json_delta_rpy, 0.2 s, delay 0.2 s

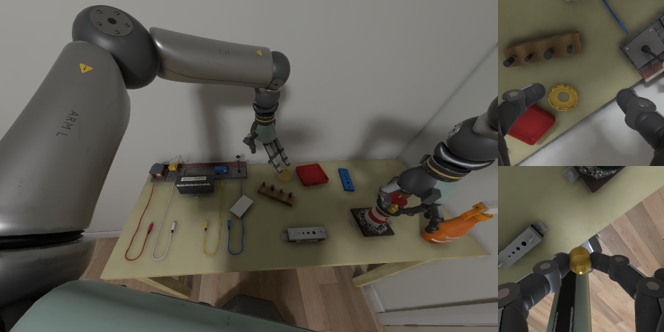R 433 -339 234, 0 0 -100, -37 -93 0, 13, tips 0 -17 144, 23 79 145, 0 14 145, -23 77 145. L 597 46 219, 1 0 -100, 55 83 0, 64, tips 0 42 144, 23 -100 132, 0 -40 146, -23 -99 132. Base. Head 10 46. Camera 135 12 641, 68 12 -72, 17 -98 0

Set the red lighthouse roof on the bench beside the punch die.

{"right": {"position": {"x": 0.0, "y": 2.4, "z": 0.7}, "grip": 0.00}, "left": {"position": {"x": -0.1, "y": 2.6, "z": -0.1}, "rotation": {"roll": -0.1, "pitch": 0.0, "yaw": 0.0}}, "base": {"forward": 1.1, "left": -7.7, "turn_left": -1.5}}
